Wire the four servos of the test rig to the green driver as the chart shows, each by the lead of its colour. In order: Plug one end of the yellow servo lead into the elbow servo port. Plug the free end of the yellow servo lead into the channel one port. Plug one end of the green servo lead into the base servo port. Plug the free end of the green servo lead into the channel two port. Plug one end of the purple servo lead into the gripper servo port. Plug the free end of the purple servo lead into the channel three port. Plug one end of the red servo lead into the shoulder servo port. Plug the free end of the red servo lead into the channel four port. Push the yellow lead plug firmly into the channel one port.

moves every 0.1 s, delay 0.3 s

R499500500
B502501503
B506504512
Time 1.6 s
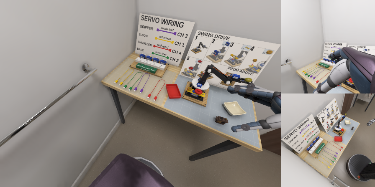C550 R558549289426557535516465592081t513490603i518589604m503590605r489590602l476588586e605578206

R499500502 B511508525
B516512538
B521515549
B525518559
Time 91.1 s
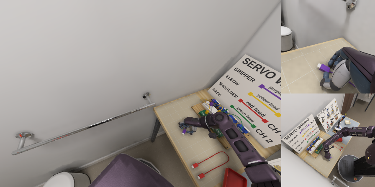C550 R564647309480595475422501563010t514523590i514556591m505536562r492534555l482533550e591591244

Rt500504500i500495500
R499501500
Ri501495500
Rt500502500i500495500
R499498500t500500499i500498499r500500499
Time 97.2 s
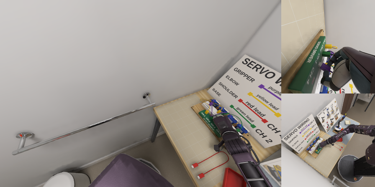C550 R613635318565566538464482592004t515526590i515549592m505537555r492536549l482534544e592598215

R494502498496499507500t501507497i501493496r500500498
R494503498495498509500t502508497i501492496m500501499l500501499
R496503499496499507500
hold
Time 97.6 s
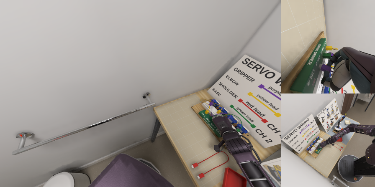C550 R612635317562570537464484592004t514527590i515549592m505537554r492536548l482535544e594597215

hold
R499504500498500500500t502510496i502490495
R499505501498500499500t503515493i503486492
R499507501497500499500t503516492i503485491
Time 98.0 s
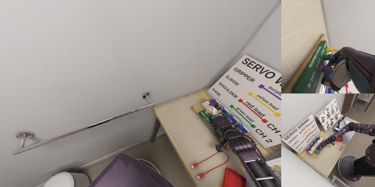C550 R611636317556576534464485592004t514527590i515549592m505538553r492536547l482535543e597593216

R499509501
R499509501497500499500
R499509500
hold
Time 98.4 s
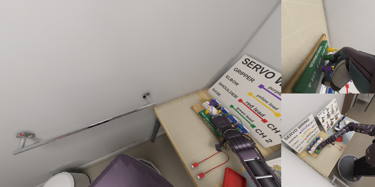C550 R611636318556576533464487592004t513527590i515549592m505538553r492536547l482535543e597593217

R500507500
hold
hold
R499503500
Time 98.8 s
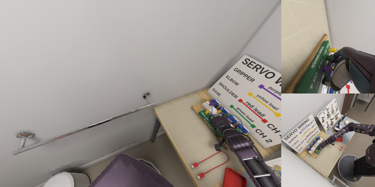C550 R611637318557576532463489592004t512527590i516549592m505538553r492536547l482535543e597593218

R498499500
R498497500
R498496500
Rt503512495i502488493m500500499
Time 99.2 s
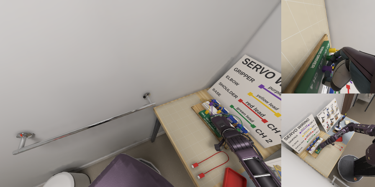C550 R610637317557576532464489592004t512527590i516549592m505538553r492536547l482535543e597593218

Rt503510496i502489494
Rt503512494i503488492
Rt503514493i502486491
Rt503515492i501485490
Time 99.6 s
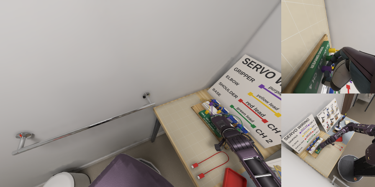C550 R610637317557576531464490593004t513527591i515549593m505538553r492536547l482535543e597593217

Rt503517491i504484489
Rt502515492i503485491m500499501
Rt502509496i502493495m500499504r500499501l500500502
Rt501501499i500502498m500499506r500498506l501497504
Rt501498500i499505499m500498507r500498507l501497505
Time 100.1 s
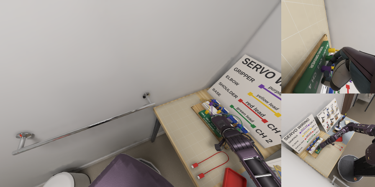C550 R610637317557576531464489593004t514527591i515549593m505538552r492536547l482535543e597593217

Ri499505499m500499506r500499506l500499505
Ri499505500m500500504r500500504l500500503
hold
Rl500500501
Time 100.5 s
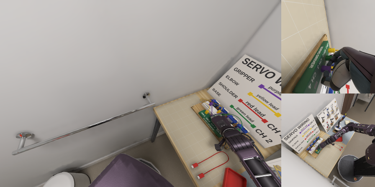C550 R610636317557576531464489593005t514526591i515551592m505536558r492534552l482533547e597593217

R499497501
R496492500e505493499
R493485497499500501500t499495499i498508500e507490496
R491480493498500502500i499506500
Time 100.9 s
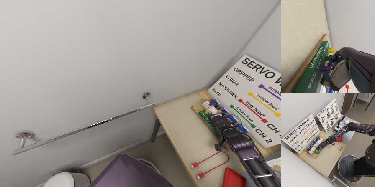C550 R610636317557576531464489593007t515525591i515554591m505536562r492534556l482533550e597593217

R489477488497499505500t499496500i499502500
R487477484496499508500i500499500
R485480480494499511500i500498500
R484483477493499514500
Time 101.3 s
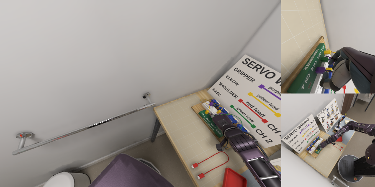C550 R608631316556577530464490593014t514521590i514560591m505536562r492534556l482533550e599590216

R484486475492498516500
R484489474491498518500
R485492473491499518500
R485496474492499517500
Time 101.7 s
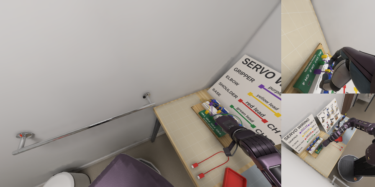C550 R602623308543587525464491593015t514520591i514559591m505536562r492534556l482533550e603582210

R484498473491499518500
R484499473491499518500
R484502474491499518500
R484505474491499517500
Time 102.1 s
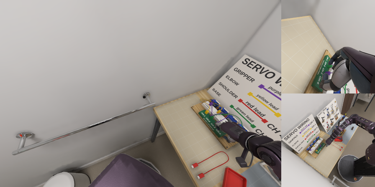C550 R595620296521597515464494593015t514520591i514559591m505536562r492534556l482533550e606575204

R484511473491499518500
R485517474492499518500
R485523474492499517500
R485526476492499515500
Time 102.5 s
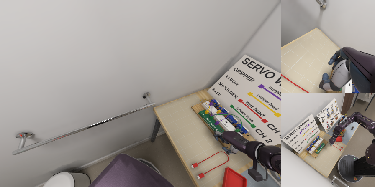C550 R588621284496600502463497593015t514520591i514559591m505536562r492534556l482533550e606572197

R487525479493499513500
R490521484494500511500
R493514490496500507500
hold
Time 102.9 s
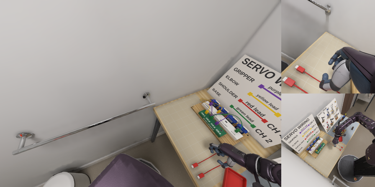C550 R581629273473596490463499593015t514520591i514559591m505536562r492534556l482533550e604574193

R498501499
R499500500500500500500
hold
hold
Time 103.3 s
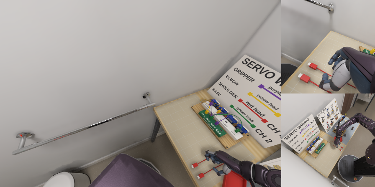C550 R578635268462591485462500593015t514520591i514559591m505536562r492534556l482533550e603576191

hold
R499499501
R495502501t500501500i500499500r500500499
R488507502t501504499i501496499m500500499r500500498l500500499
R481514503499501500500t500501500i500499500m500501500r500500499l501500500
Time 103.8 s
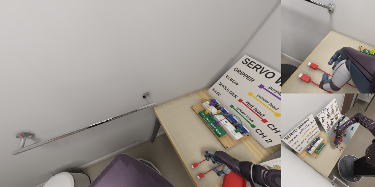C550 R578635268462591485462500593015t514520591i514559591m505536562r492534556l482533550e602576191

R476518503498502499500t500504499i500496499m500500499r500500499l500500499
R478519503t500499500i500499500m500500501r500500501l500500501
R485518502499501499500t500502499i500497499m500500499r499500500l500500499
R492516501t500499500i500499500m500500501r500500501l500500501
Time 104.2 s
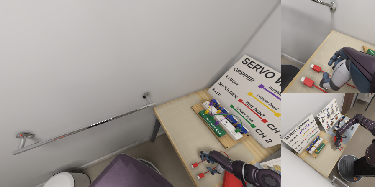C550 R573639269462591484463501593012t514522590i514556591m505537562r492534555l482533550e602578192

R496512501t500503499i500497499m500500499r500500499l500500499
R499508501t500500501i499501501m500500501r500500501l500500501
R500504501
hold
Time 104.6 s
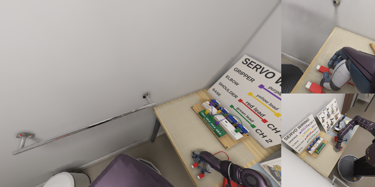C550 R568647269463591483465502593010t514523590i515554591m505537562r492534555l482533550e600583194

Ri500501500
Rt500505500i500496500
hold
Ri500495500
Rt501500500
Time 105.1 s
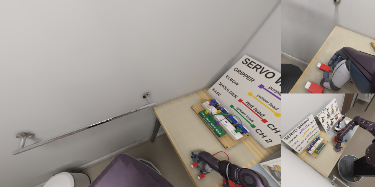C550 R568648269463591484465502593009t514524591i515555591m505537562r492534556l482533551e600584195

R499498501t500500499i500498499r500500499l500500499
R499495500t501503497i501496497m500500498r500500498l500500498
R499485500t500506496i501494496m500500497r500500497l501500498e505490499
R499473500t500503498i500497498l501500498
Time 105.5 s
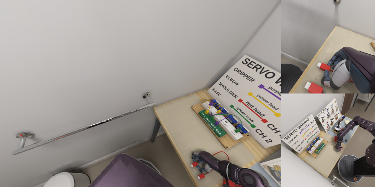C550 R568648269463591484465502593004t515527591i515551592m505537562r492534556l482533551e600584195

R499473500t500502500i500497500m500500497r500500498l501500498
R499485500r500500498l500500498
R499496501m500500497r500500498l500500498
Rt501504499i501497499r500501498l500500498
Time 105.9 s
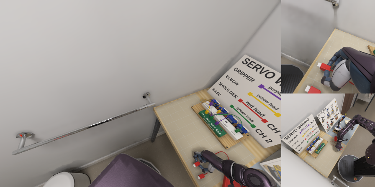C550 R567640269463592484465502594004t514527589i515550591m505537559r492533553l482533548e602580194

Rm500500498l500501498
Rt500504499r500501499
hold
hold
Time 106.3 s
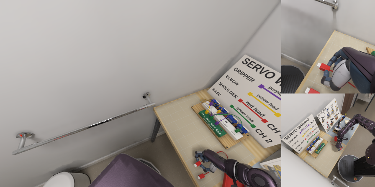C550 R568638270463591484465502593004t515527590i515550592m506537556r492534550l482533546e602578193

hold
hold
R504493505501499497500
R510485510502498493500
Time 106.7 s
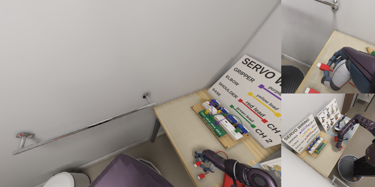C550 R568638270463591484465502593003t514527590i516550592m506537555r492535550l482534545e602578193

R517477515503496490500
R521471519504495487500
R524466522505495485500
R526464524506495484500
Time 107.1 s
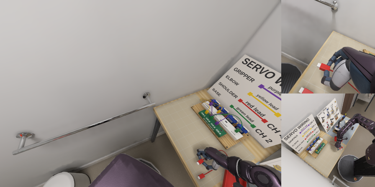C550 R571634272469594485463503593003t514527590i516550592m506537555r492535550l482534545e603577194

R527466525507495484500
R528469526507495484500t501503499i500496498
R529473529508495484500
R530475531509496484500
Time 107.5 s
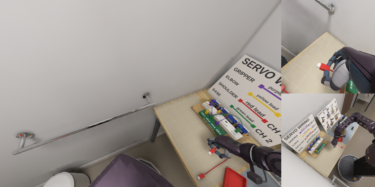C550 R582621282491599491457504590003t514527590i516550592m506537555r492535550l482534545e606572199

R531477532509496484500r500501499
R531478531510497484500t501504498i501495497m500501499
R530481530510497485500t500505498i501494497r500501498l500501499e503493516
R529484529510498486500t500506498m500501498
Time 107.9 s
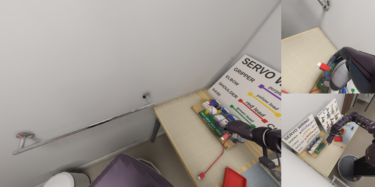C550 R595610294513599503452504588003t515527590i515550592m506537555r492535550l482534545e608569207

R526493526508499488500t500507497i501493496l500501499
R525502523507500489500t501508497i502492496
R521514518506502492500m500500499l500500499
R518523514506504494500r500501499
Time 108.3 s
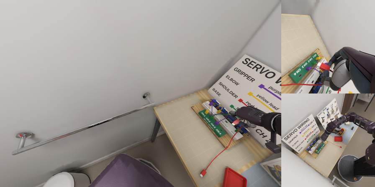C550 R609602307532593517449502586004t515527590i515550592m506538554r492536548l482535544e609567214

R517528512506505495500
R517530511505505495500
R517531511505505495500
R516531511505504495500
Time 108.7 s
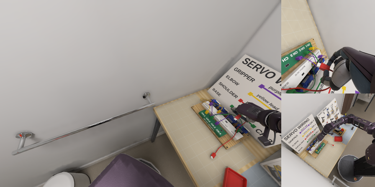C550 R618608315543587524452500588004t515528590i516550592m506538553r492536547l482535543e608570219

R515529510504504496500
R514527509504505496500
R510522508504504497500
R507517505503503498500
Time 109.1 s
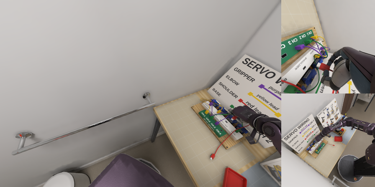C550 R626620320550583527457497590004t515528590i516550592m506538553r492537547l482535543e605577223

R503515503t501506498i500493496
R500515501501501499500t501503499i500495498
R498510500t500503499i500496498m500500501r500499501l501500501
Rm500500502
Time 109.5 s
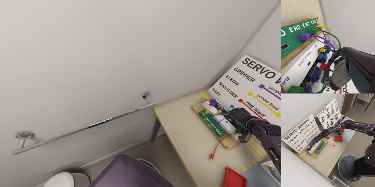C550 R631629323554580527462494592004t515528590i516550592m506538553r492537547l482535543e602582227

Rr500499502l500499502
Rm500499502
hold
hold
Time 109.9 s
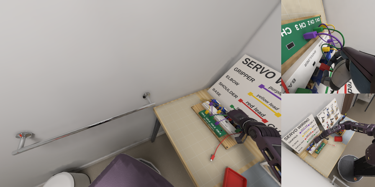C550 R631632323554579528462493592004t515527591i515550592m506538554r492536548l482535543e601584228

hold
R499499499
hold
hold
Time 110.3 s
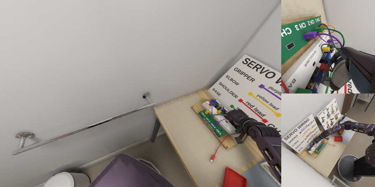C550 R631632323554579528462494592004t515527591i515550592m506537555r492535549l481534545e601584227

hold
R497501500496499498500
R496503499493499497500
R495502499494499498500
R496502499
